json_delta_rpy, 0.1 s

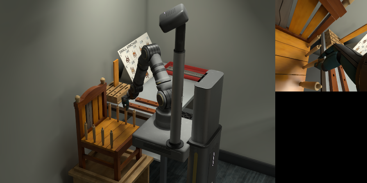R 445 -198 363, 0 1 -100, 88 -47 0, 5, tips 14 26 104, 13 50 105, 6 38 53. Base. Camera -818 1865 1782, 44 -77 -47, -87 -50 0

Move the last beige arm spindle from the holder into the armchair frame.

{"arm": {"position": {"x": 0.0, "y": -0.3, "z": -2.1}, "grip": 0.00}}
